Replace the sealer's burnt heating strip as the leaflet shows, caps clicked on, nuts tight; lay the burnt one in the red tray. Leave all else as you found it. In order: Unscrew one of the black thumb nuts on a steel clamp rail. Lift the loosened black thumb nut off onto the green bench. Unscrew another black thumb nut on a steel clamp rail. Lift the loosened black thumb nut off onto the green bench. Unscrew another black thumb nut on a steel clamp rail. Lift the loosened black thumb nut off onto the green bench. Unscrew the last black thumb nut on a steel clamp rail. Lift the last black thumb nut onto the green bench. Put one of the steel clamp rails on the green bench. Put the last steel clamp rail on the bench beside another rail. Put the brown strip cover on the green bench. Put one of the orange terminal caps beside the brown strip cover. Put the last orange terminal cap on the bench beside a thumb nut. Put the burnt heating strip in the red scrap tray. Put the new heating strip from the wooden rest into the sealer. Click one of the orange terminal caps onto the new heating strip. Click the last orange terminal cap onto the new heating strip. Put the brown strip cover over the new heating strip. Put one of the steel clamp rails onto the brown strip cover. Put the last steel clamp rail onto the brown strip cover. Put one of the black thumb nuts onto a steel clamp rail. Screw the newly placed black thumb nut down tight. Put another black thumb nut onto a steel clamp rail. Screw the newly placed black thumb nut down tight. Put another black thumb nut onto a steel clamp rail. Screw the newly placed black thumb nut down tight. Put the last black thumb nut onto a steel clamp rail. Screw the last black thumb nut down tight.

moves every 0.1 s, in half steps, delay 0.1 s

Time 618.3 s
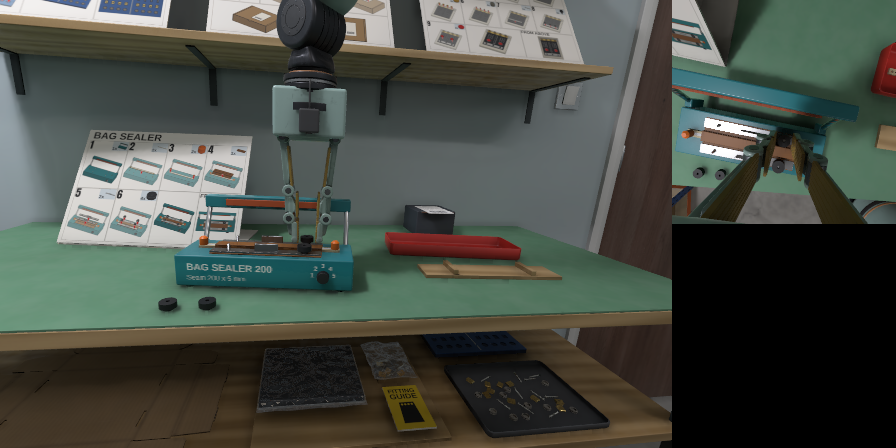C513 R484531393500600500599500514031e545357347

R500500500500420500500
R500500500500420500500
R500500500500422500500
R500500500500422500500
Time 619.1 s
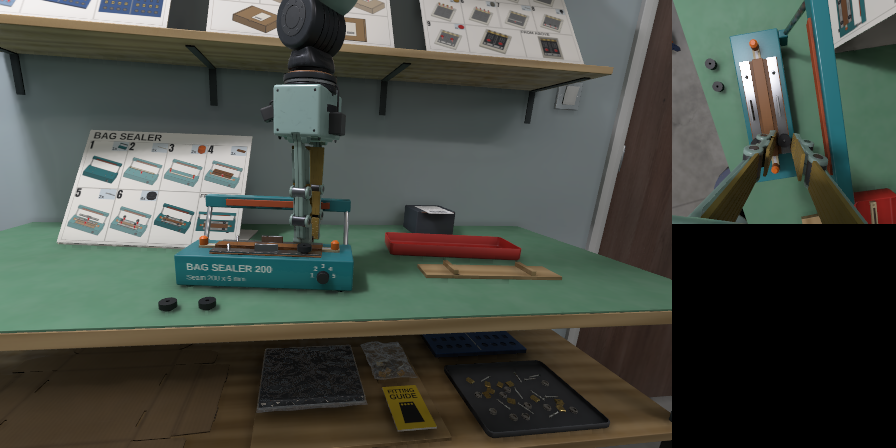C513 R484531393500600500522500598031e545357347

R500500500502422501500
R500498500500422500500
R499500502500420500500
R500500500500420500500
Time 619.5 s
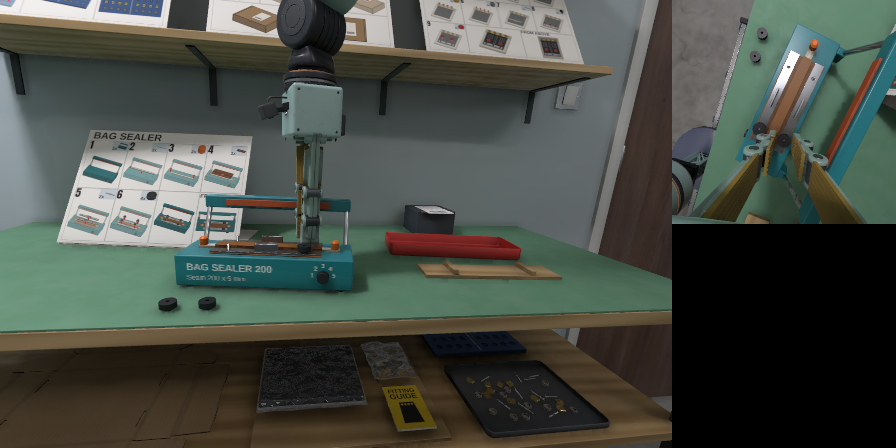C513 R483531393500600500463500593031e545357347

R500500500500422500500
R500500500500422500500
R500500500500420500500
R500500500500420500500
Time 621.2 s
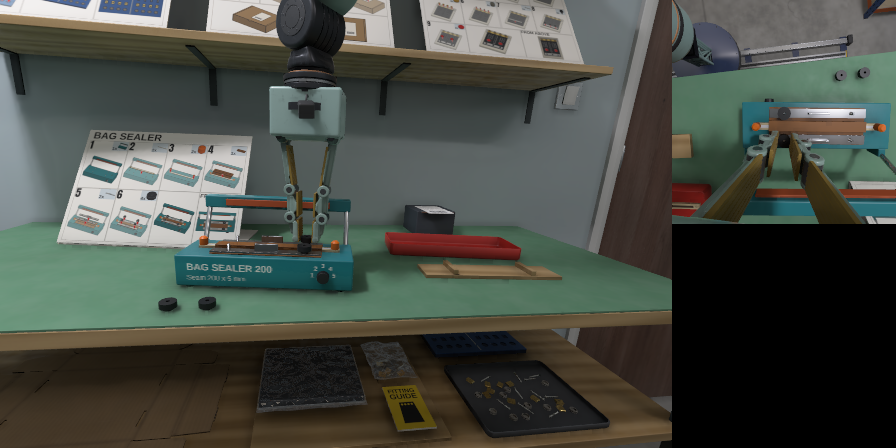C513 R483531393500600500402500518023e545357347

R500500500500580500500
R500500500500580500500
R500500500500580500500
R500500500500578500500
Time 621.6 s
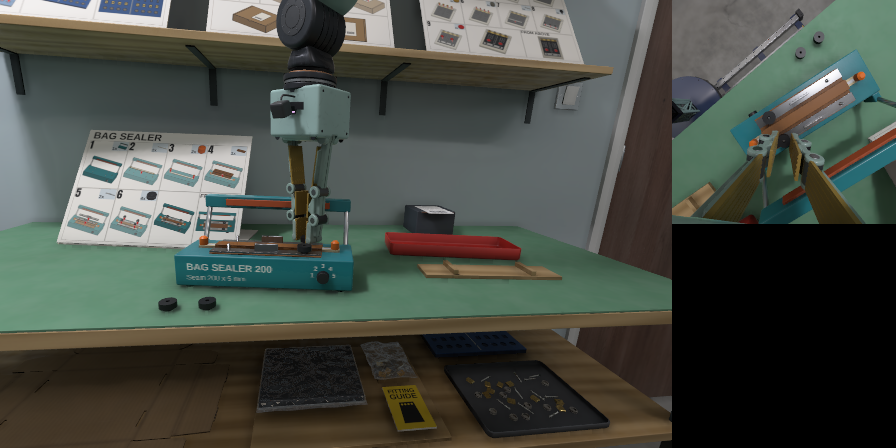C513 R483531393500600500429500570022e545357347

R500500500500578500500
R500500500500580500500
R500500500500580500500
R500500500500580500500
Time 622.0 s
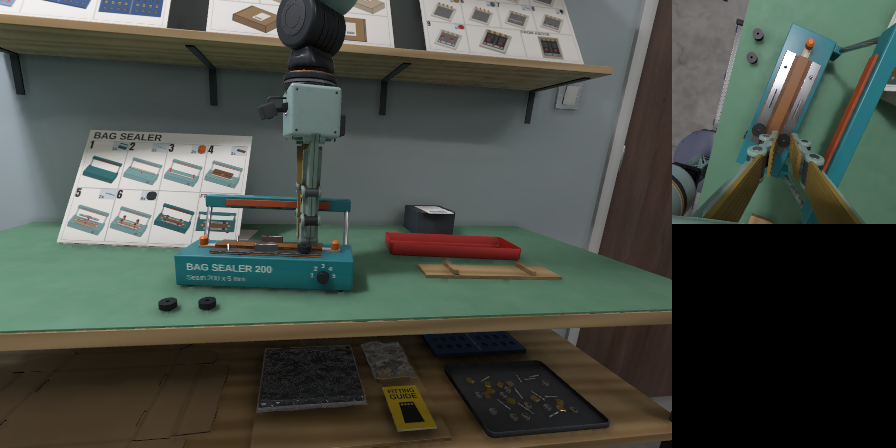C513 R483531393500600500481500598022e545357347

R500500500500580500500
R500500500500578500500
R500500500500578500500
R500500500500580500500
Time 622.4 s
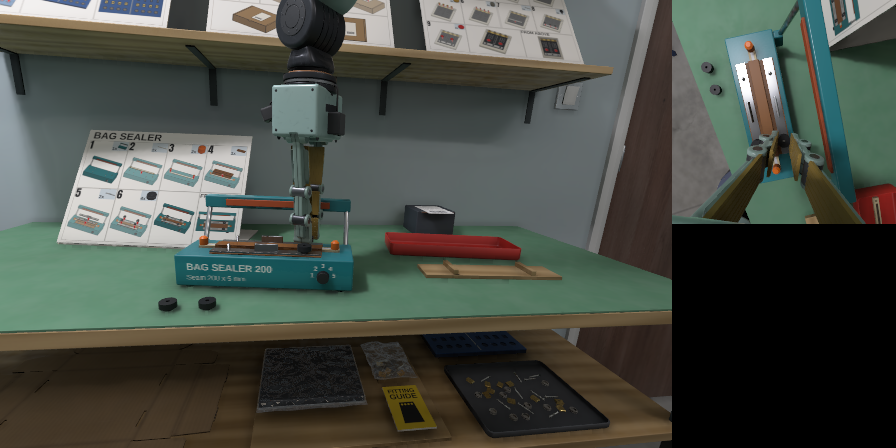C513 R483531393500600500540500592022e545357347

R500500500500580500500
R500500500500580500500
R500500500500580500500
R500500500500578500500
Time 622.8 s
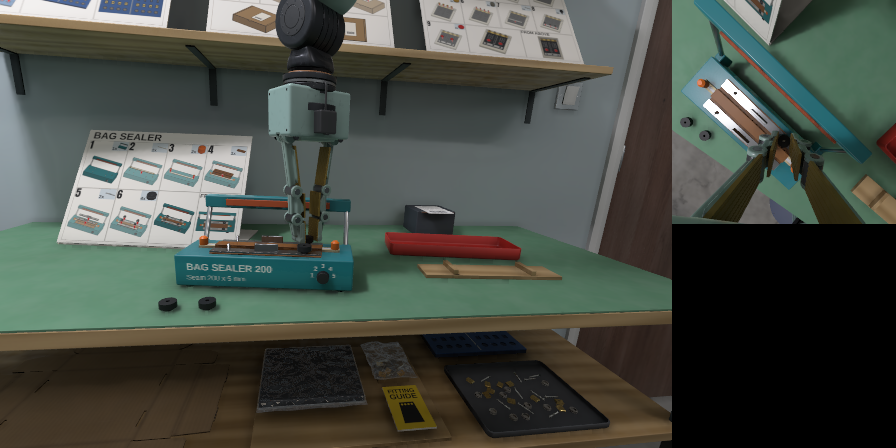C513 R483531393500600500585500552022e545357347

R500500500499578502500
R500500500499580502500
R500500500500580500500
R500500500500580500500
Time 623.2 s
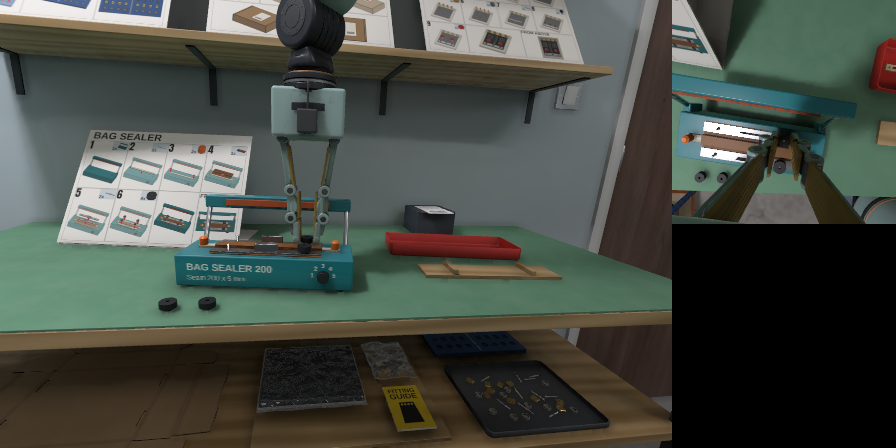C513 R483531393500600500600500495022e545357347

R500500500500580500500
R500500500499580502500
R500500500499578502500
R500500500500578500500
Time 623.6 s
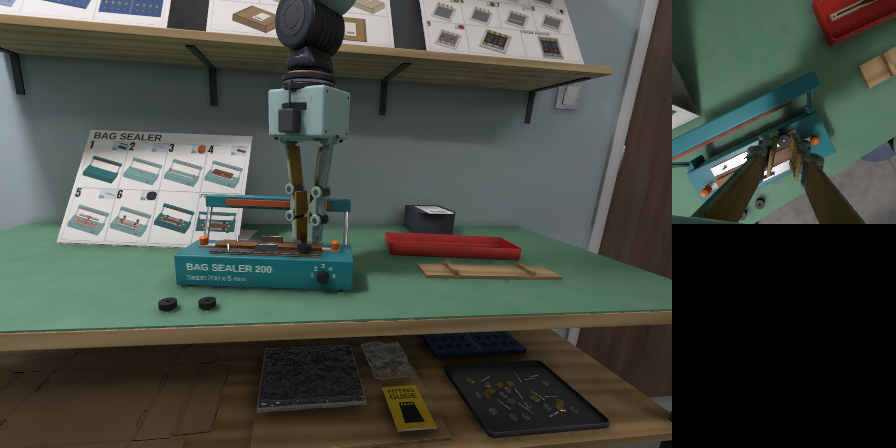C513 R483531393500600500579500439022e545357347

R500500500500580500500
R500500500500580500500
R500500500499580502500
R500500500500578500500
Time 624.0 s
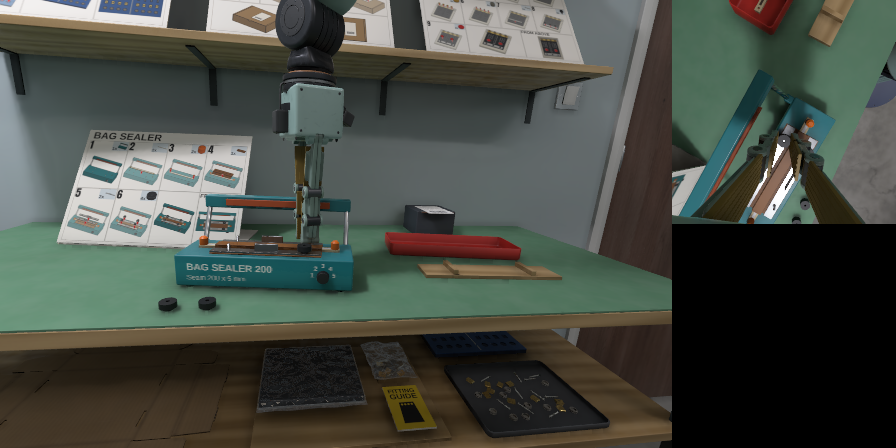C513 R484531393500600500530500405022e545357347

R500500500500552500500
R500500500500520500500
hold
hold
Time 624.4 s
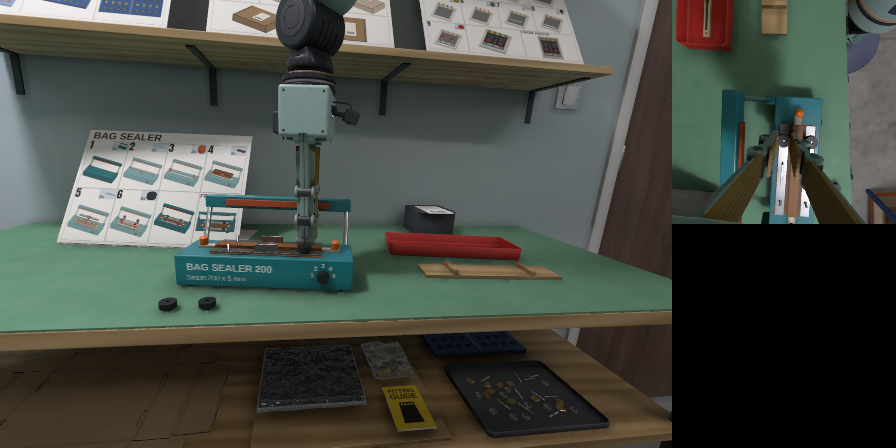C513 R484531393500600500492500400022e545357347

R500500500500500500510
R500500500500500500508
hold
hold
hold
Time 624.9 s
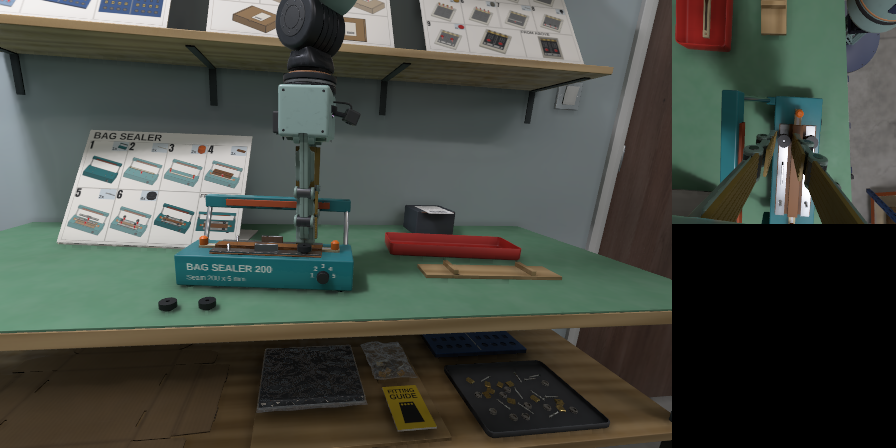C513 R484531393500600500492500400031e545357347

hold
R500500500500486500500
R500500500500456500500
R500500500500432500500
R500500500500422500500
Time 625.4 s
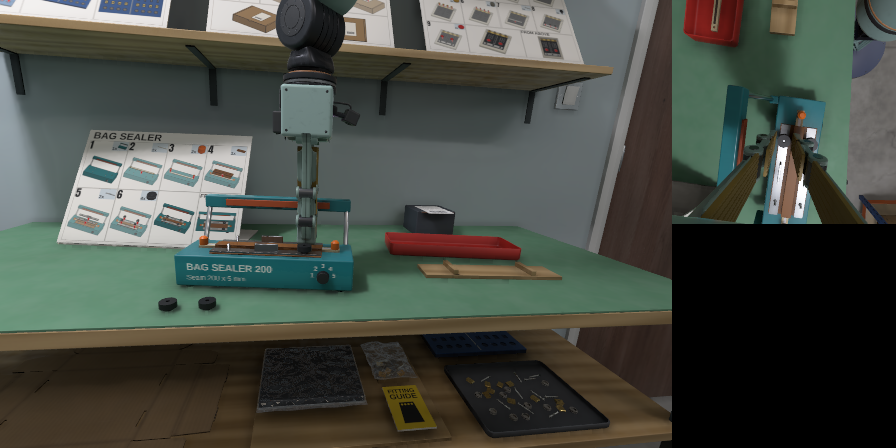C513 R484531393500600500507500400031e545357347

R500500500500420500500
R500500500500420500500
R500500500500420500500
R500500500500420500500
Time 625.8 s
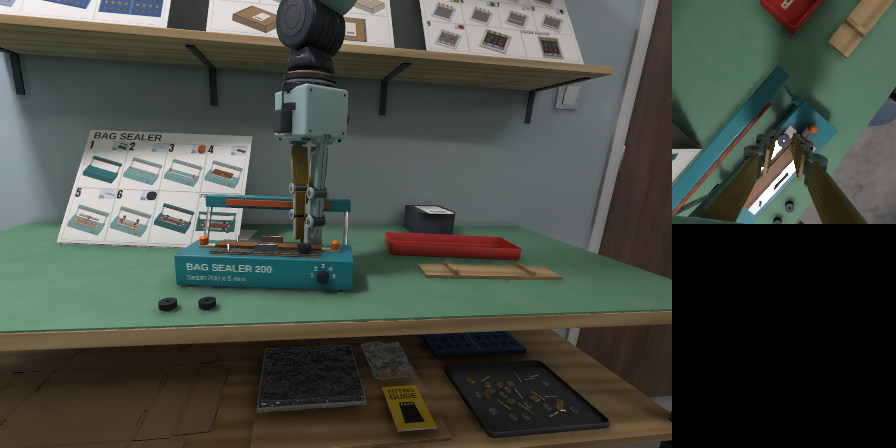C513 R484531393500600500562500421031e545357347

R500500500500420500500
R500500500500422500500
R500500500500422500500
R500500500500420500500
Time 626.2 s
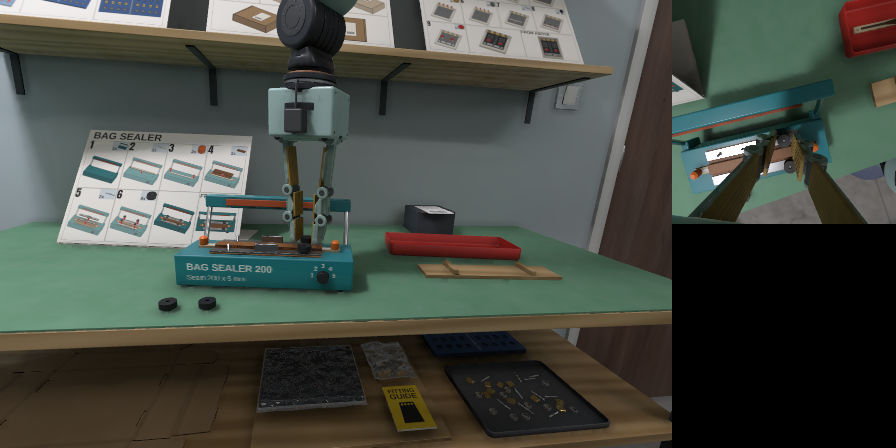C513 R484531393500600500596500471031e545357347

R500500500500420500500
R500500500500420500500
R500500500500422500500
R500500500500422500500
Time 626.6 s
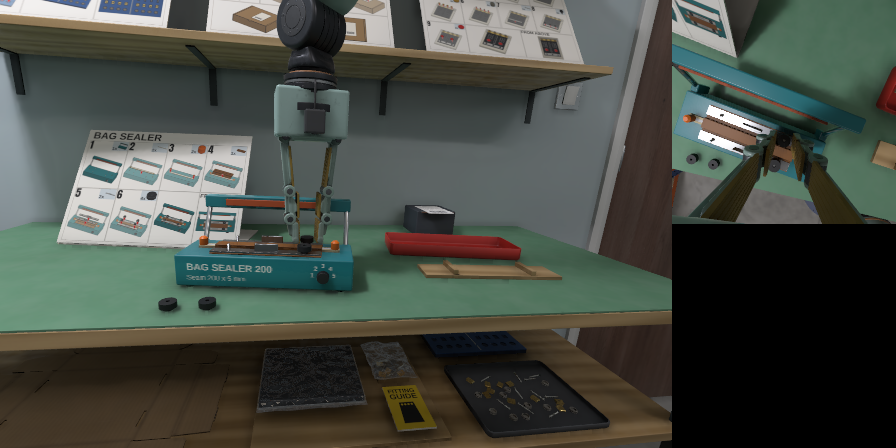C513 R484531393500600500595500530031e545357347

R500500500500420500500
R500500500500420500500
R500498500500422500500
R500498500500422500500
